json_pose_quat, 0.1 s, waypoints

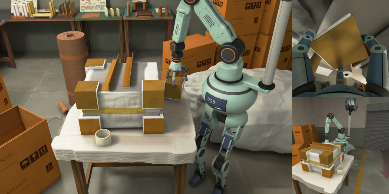R 48 -343 -4, 0 0 -100, 84 -54 0, 129, tips 0 -79 147, 56 32 149, -63 38 147. Base. Camera 1307 652 884, -59 -60 -54, -71 70 -1
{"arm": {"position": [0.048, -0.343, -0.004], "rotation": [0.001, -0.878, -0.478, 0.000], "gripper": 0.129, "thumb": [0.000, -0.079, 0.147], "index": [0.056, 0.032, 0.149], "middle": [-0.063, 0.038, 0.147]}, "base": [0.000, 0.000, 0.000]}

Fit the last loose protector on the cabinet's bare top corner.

{"arm": {"position": [0.041, -0.351, 0.040], "rotation": [0.001, -0.939, -0.344, -0.001], "gripper": 0.115, "thumb": [0.000, -0.064, 0.152], "index": [0.045, 0.024, 0.150], "middle": [-0.048, 0.023, 0.150]}}
